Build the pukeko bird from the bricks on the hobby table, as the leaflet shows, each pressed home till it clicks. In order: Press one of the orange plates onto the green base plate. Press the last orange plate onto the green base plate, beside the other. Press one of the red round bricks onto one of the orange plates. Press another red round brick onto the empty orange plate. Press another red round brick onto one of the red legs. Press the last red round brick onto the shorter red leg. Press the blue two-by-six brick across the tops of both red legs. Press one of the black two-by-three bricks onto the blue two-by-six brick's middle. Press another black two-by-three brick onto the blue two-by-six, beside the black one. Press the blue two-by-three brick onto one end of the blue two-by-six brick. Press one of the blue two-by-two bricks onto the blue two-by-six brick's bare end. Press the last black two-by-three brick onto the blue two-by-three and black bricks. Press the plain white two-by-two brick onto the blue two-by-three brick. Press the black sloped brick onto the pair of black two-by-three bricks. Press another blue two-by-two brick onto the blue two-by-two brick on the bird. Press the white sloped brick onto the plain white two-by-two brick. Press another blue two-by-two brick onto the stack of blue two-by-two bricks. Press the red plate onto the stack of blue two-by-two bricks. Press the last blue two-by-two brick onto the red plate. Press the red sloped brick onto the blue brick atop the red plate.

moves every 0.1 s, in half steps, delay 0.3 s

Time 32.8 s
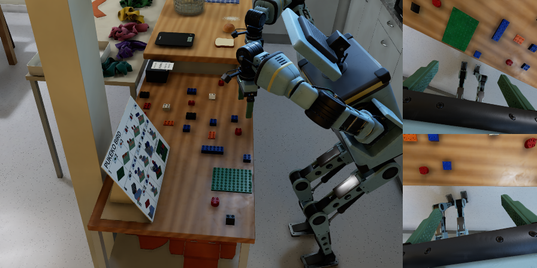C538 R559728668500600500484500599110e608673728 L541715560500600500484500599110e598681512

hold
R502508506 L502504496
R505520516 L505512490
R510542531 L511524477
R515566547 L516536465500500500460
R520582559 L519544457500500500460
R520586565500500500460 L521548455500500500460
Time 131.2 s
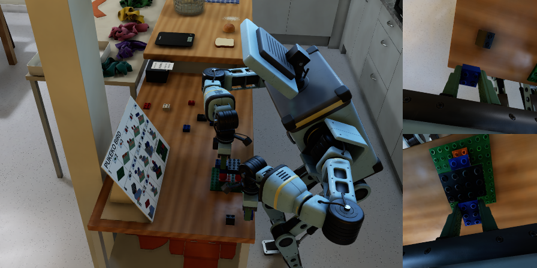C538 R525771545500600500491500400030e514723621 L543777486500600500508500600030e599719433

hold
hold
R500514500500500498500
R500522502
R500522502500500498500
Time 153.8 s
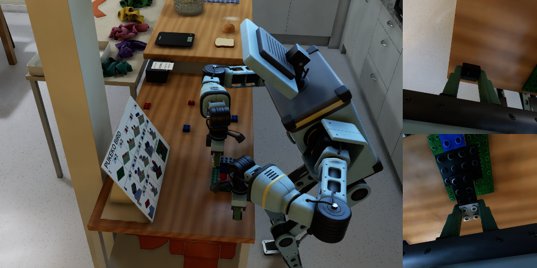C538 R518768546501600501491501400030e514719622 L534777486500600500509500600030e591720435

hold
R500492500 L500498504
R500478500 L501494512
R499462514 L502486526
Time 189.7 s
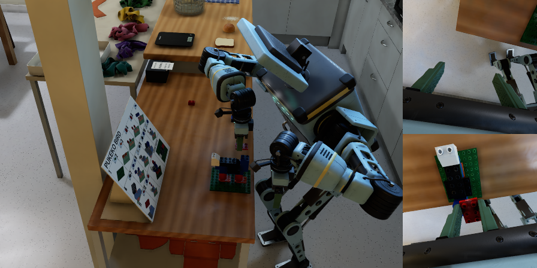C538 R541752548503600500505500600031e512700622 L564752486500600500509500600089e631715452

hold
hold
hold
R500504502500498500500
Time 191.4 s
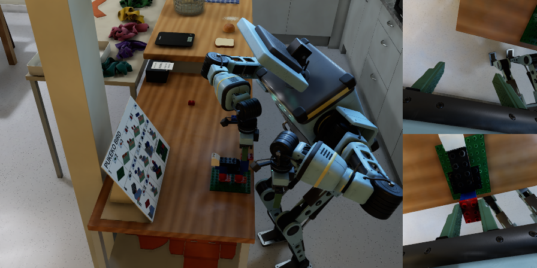C538 R544758543502600500509500600031e515702615 L564752486500600500509500600089e631715452

R500498500
R502498500
R504498498
R502502498
R498504500
R496504502
R496502502
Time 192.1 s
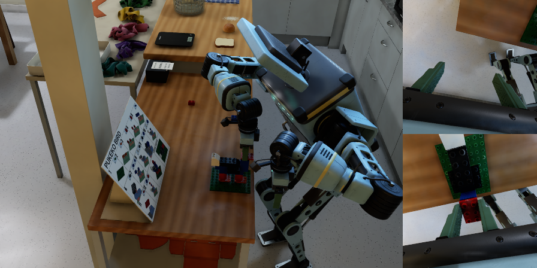C538 R545758543502600500509500600031e515702615 L564752486500600500509500600089e631715452

R498504500
R500506500
hold
hold
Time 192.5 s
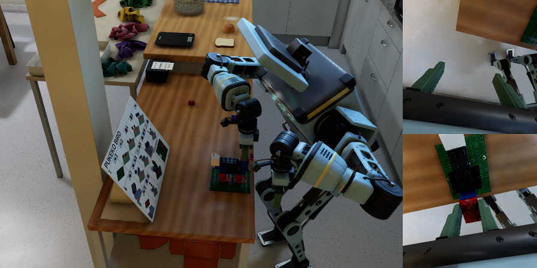C538 R544758543503600500509500600031e515703615 L564752486500600500509500600089e631715452

hold
R500514500
R500520500498500500500
R500520500
R498518500
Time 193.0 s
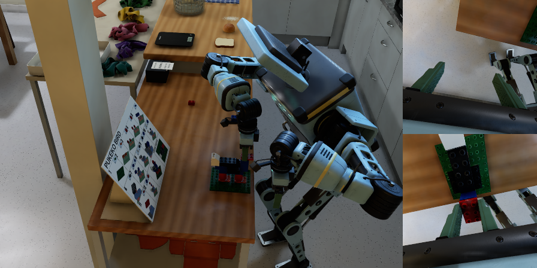C538 R544759543503600500509500600031e515703615 L564752486500600500509500600089e631715452

R498510500
R498502500
R498500500
hold
hold
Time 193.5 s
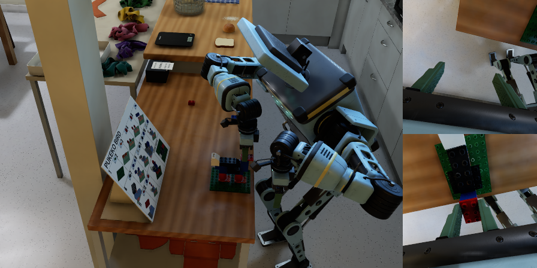C538 R544759543502600499509501600031e514703615 L564752486500600500509500600089e631715452

R500500500500500500518
hold
hold
hold
R500498500
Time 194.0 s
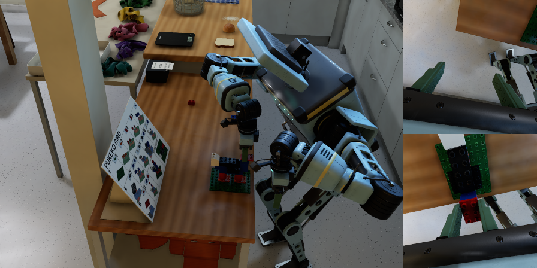C538 R544759543503600499509501600039e514703615 L564752486500600500509500600089e631715452

R500486500
R498474506
R486476537
R474488570e472488570
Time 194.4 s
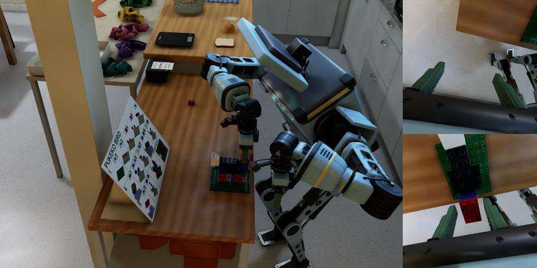C538 R544759543503600499509501600049e514703615 L564752486500600500509500600089e631715452

R468502588
R466512594502500502503
R466520594
R466522594
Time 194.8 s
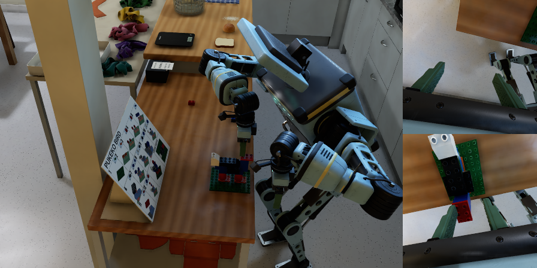C538 R542755551503600498509501600049e511701623 L564752486500600500509500600089e631716452

R466524594e484514599
R466524596
R466524594
R466526592
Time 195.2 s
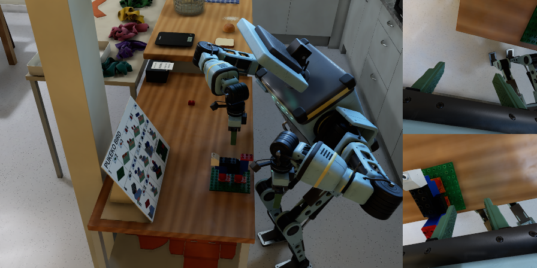C538 R533759574501600499509501600052e505704649 L564752486500600500509500600089e631716452

R466528592
R466528594502500502500e521520601
R466528594
R466526594
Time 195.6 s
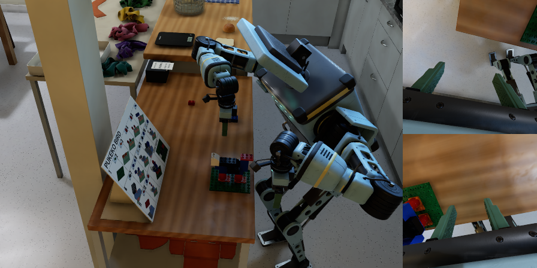C538 R527764592501600499509501600052e504708666 L564752486500600500509500600089e631716452

R466528594
R466528592
R470528586e551520577
R473524576502500502500
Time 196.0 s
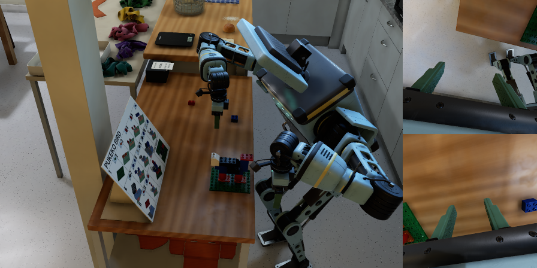C538 R520770612501600499509501600052e510714689 L564752486500600500509500600089e631716452

R479516553
R488512535
hold
R498502504
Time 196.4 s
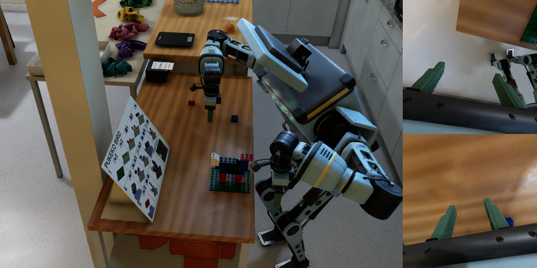C538 R512776632500600499509501600052e523720709 L564752486500600500509500600089e631716452

hold
hold
B496501500
B485502501
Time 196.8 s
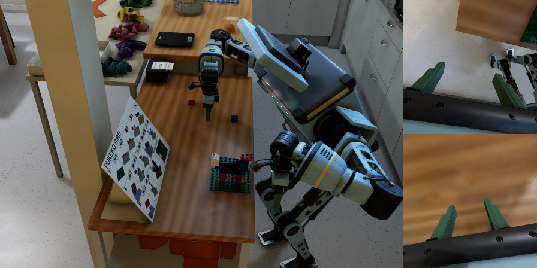C538 R511777635500600500509500600052e524721710 L564752486500600500509500600089e631716452

B469504501
B455506502
B448507503
B446507503
B452507502
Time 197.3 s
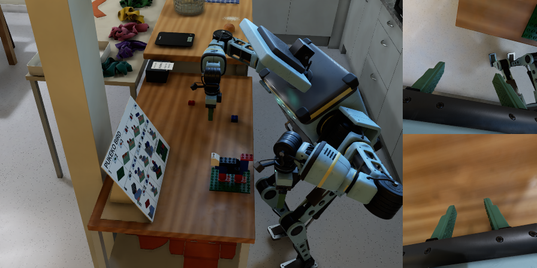C538 R519778636500600500509500600052e535720712 L572753487500600500508500600089e642716454

B464505501
B479503501
hold
hold
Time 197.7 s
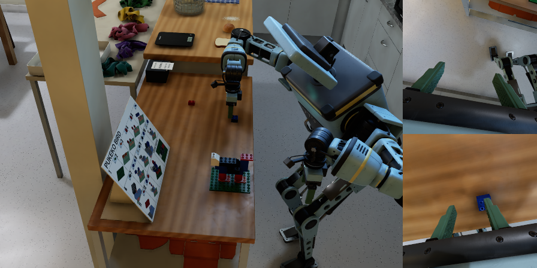C538 R542777640499600500508500600052e555720716 L596752492500600500508500600089e664716459

hold
hold
hold
hold
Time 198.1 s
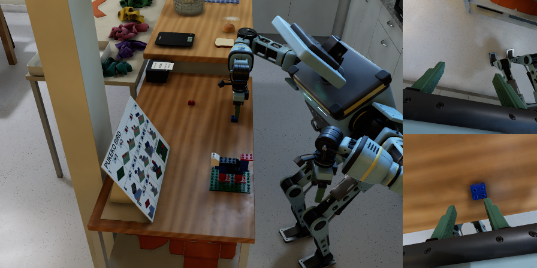C538 R544777640500600500508500600052e556720716 L598752492500600500508500600089e666716459

hold
R493506516
R490514531
R492524527
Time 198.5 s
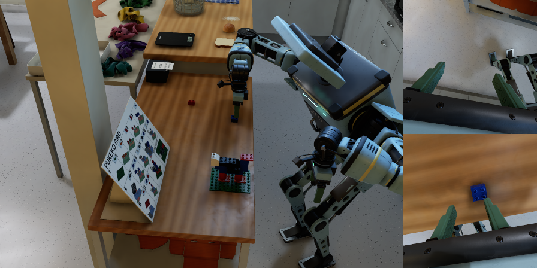C538 R544777640500600500508500600052e556720716 L598752492500600500508500600089e666716459

R495528512
R498520502502500500500
hold
hold
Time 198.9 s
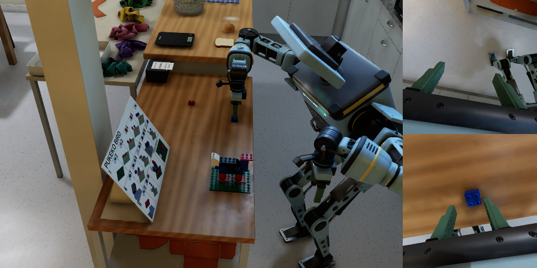C538 R543780645500600499508501600052e559722720 L599752492500600500508500600089e666716459

hold
R502518506
R503534508500502500500
R502538506
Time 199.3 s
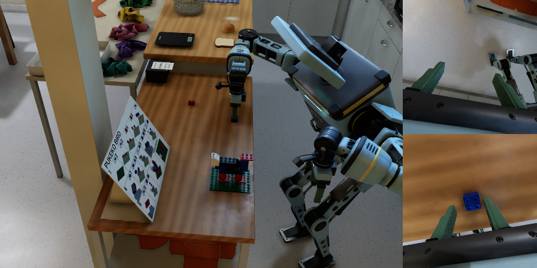C538 R542783645500600500508500600052e559723720 L599752492500600500508500600089e666716459

R500528502
R502516500
R500504500
hold
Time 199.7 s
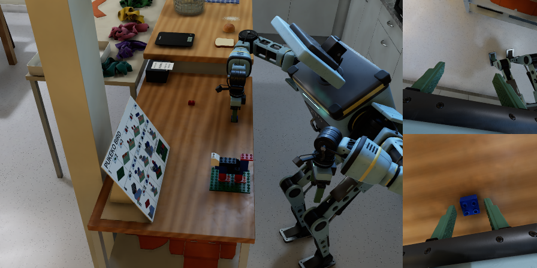C538 R543788646500600500509500600052e560725720 L599752492500600500508500600089e666716459

R500500500500500500460
R500500500500500500460
R500500500500500500460
R500500500500500500464
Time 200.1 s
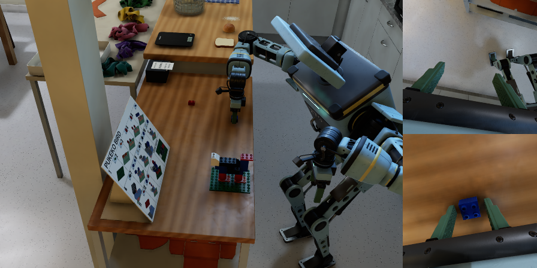C538 R543790646500600500509500600052e560726720 L599752492500600500508500600089e666716459

hold
hold
hold
hold
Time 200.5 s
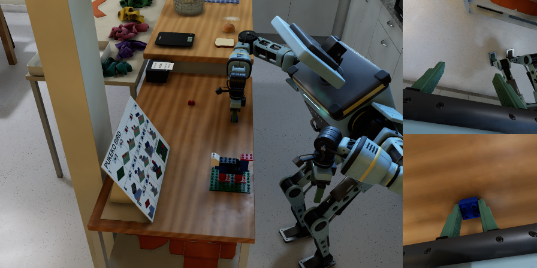C538 R543790646500600500509500600030e560726720 L599752492500600500508500600089e666716459

R500484500
R500468494
R500450472
R500442444e459468455 Le502500500
R501442422e446462433
R502448410e441466418
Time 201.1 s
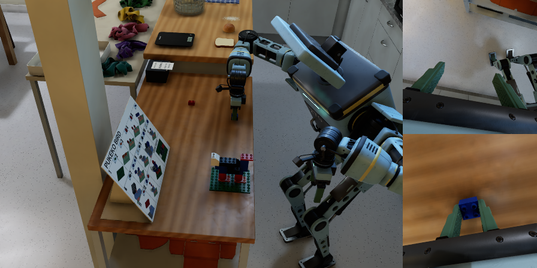C538 R543784644500600500509500600030e558724719 L599752492500600500508500600089e666716459

R502456404e444468413
R502460402e450470405
R503462400e458470405
R504464402e466476402
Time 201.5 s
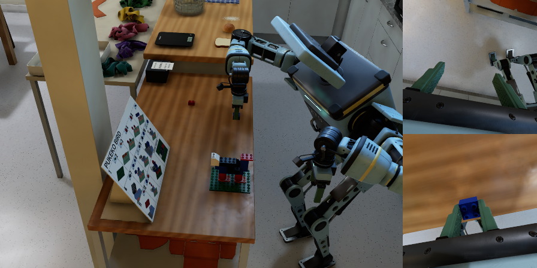C538 R543773626500600501509499600030e546716702 L598752492500600500508500600089e666715459

R503468400e473474400
R501468400498500500500
R501470400
R503470400
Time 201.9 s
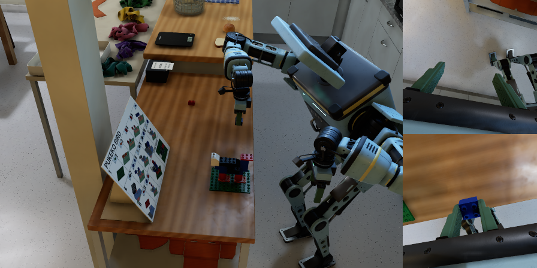C538 R544766607500600501508499600030e539712686 L599752492500600500508500600089e666715459

R503472400
R501474400e508480401
R501476400e514482403
R501476398e520486401
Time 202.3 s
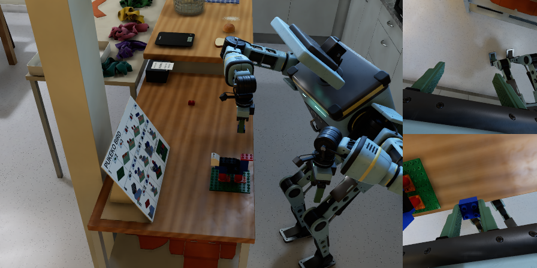C538 R545758582500600501509499600030e537707658 L599752492500600500508500600089e666716459

R503478400e526492402
R503478400e534492400
R502484406
R503490418
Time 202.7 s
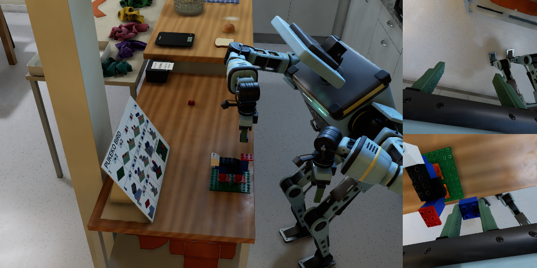C538 R545753560501600501508499600030e541703637 L598752492500600500508500600089e666715459

R501506450
R499518480
R498516498
hold
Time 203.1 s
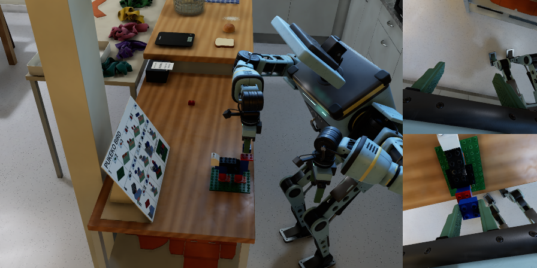C538 R546751544501600500508499600030e547703622 L599752492500600500508500600089e666715459

hold
hold
R498506498
R496510498
R496510500
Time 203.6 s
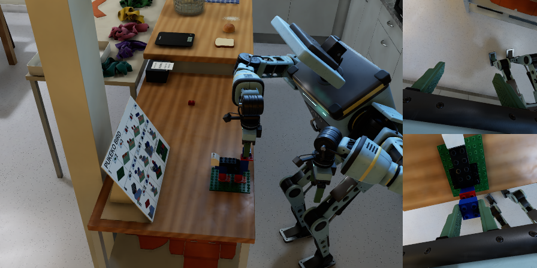C538 R546753543500600500508500600030e548705620 L599752492500600500508500600089e666715459

R496508502
R494506502
R494504500
R494502500
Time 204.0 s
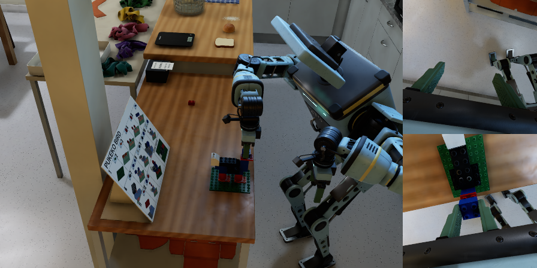C538 R545755543500600500508500600030e548706619 L599752492500600500508500600089e666715459

R496502500
R498504500
R502506500
hold
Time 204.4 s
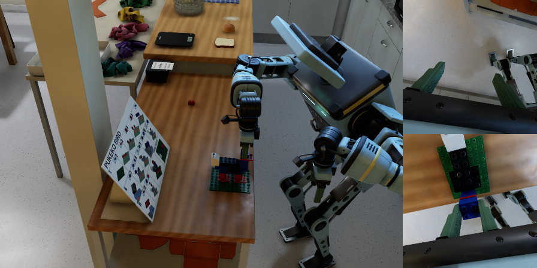C538 R544756543501600500508500600030e547707620 L599752492500600500508500600089e666715459

hold
hold
R500514500
R500522500
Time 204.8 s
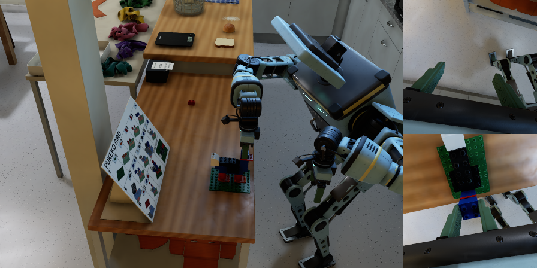C538 R544756543500600500508500600030e547707620 L599752492500600500508500600089e666715459

R500522500
R500518500502500498500
R500510500
R500502500
hold
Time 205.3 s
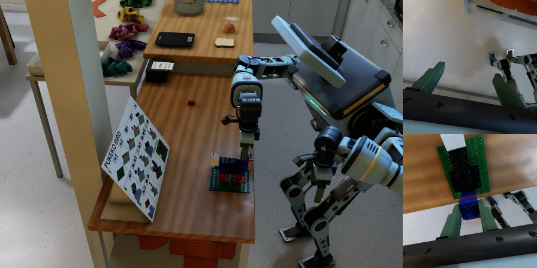C538 R544756543500600500508500600030e547707620 L599752492500600500508500600089e666715459

hold
hold
hold
R500500500500500500519
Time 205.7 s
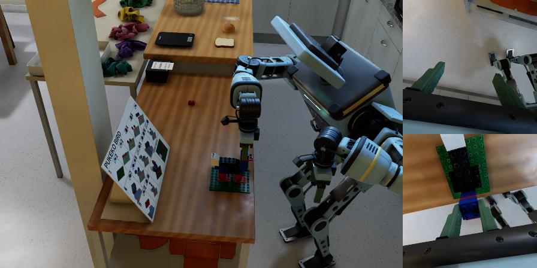C538 R544756543501600500509500600030e547707619 L599752492500600500508500600089e666715459

hold
hold
hold
R500492500
R500476500e506480502
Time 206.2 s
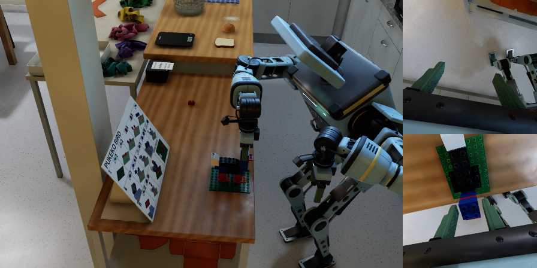C538 R544757543501600500508500600049e547707620 L599752492500600500508500600089e666715459

R495462516500496500500
R485454543500490500500
R471462572500482500500
R462480593500472500500
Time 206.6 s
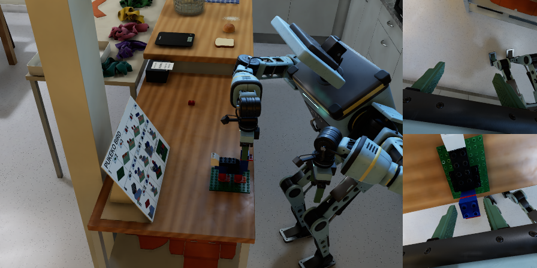C538 R544753543501600500508500600049e547704621 L599752492500600500508500600089e666715459

R459498603502468500503e466500598
R459506605502466498500
R459510603502466498500
R459514603500466500500
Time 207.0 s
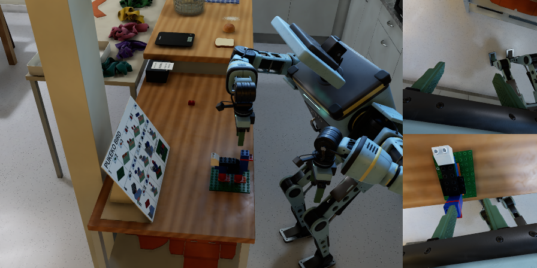C538 R538747560500600500492500600049e541702638 L599752492500600500508500600089e666715459

R459516605500466500500e491514603
R459516605502466500500
R461516603502466500500
R461520603502466498500
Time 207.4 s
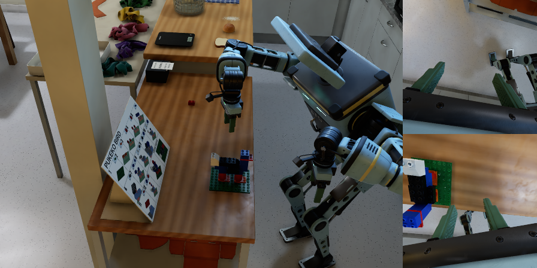C538 R529749582500600500467500594052e537706661 L599752492500600500508500600089e666715459

R461522603502466498500
R459522603502466500500e517522583
R461522603500466500500e523516581
R461524603500466500500
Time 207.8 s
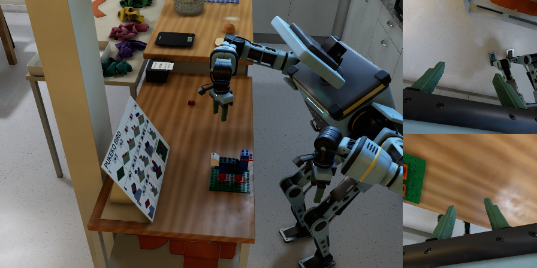C538 R520753604500600500444500583052e538711680 L599752492500600500508500600089e666715459

R461526603500466500500
R458526601502466500500
R458528601502466500500
R460530599502466500500e532514554
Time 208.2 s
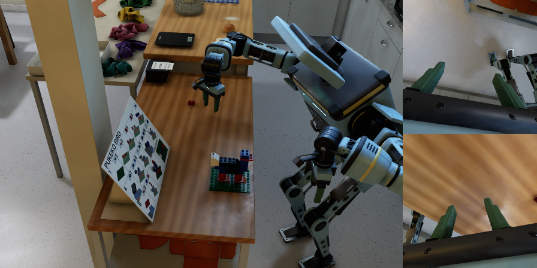C538 R511758626500600500425500566052e544716697 L599752492500600500508500600089e666715459

R462532601500466500500e533512550
R462532599500466500500e531512544
R462538601502466498500
R462540597500464500500
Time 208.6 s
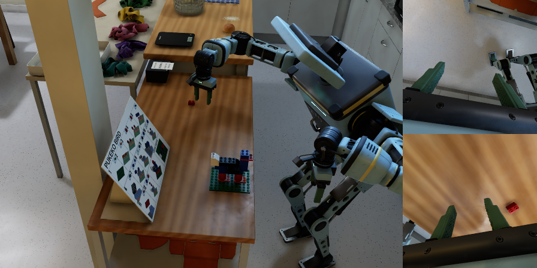C538 R503765648500600500411500546052e550720709 L598752492500600500508500600089e666715459

R466546588500468500500
R469550578500474500500
R478548556502482500500
R490540527
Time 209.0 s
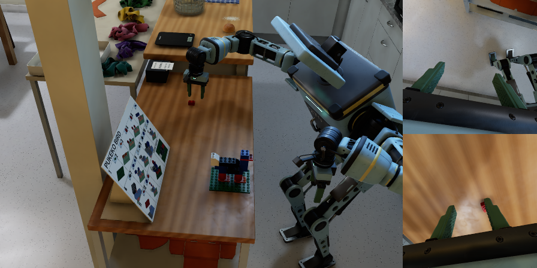C538 R494773669500600500402500522052e556724716 L599752492500600500508500600089e666715459

R498526506
hold
hold
R500500500
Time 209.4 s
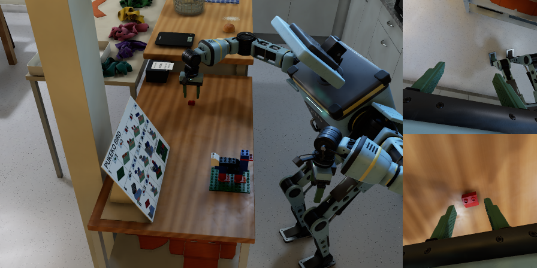C538 R491782679500600500401500511052e557726717 L598752492500600500508500600089e666715459

hold
R500510502500498500500
R500528504500494500500
R500538506
R500534504
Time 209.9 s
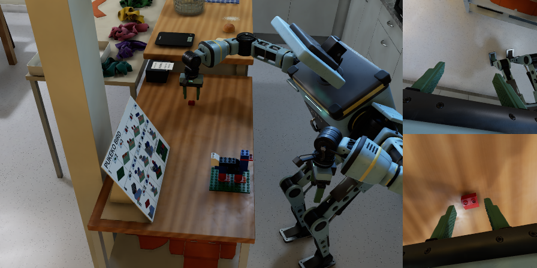C538 R491783679500600501401500511052e557727717 L599752492500600500508500600089e666715459

R500522502
R500510500
hold
hold
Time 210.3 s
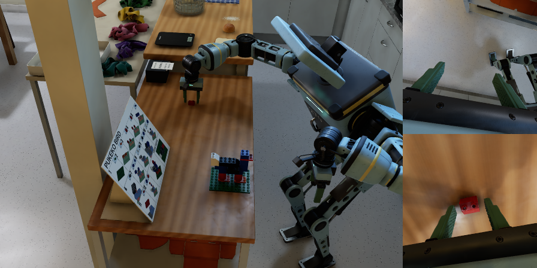C538 R491790680500600501400500509052e557729717 L599752492500600500508500600089e666715459

R500500500500498500460
R500500500500498500460
R500500500500500500460
R500500500500500500466
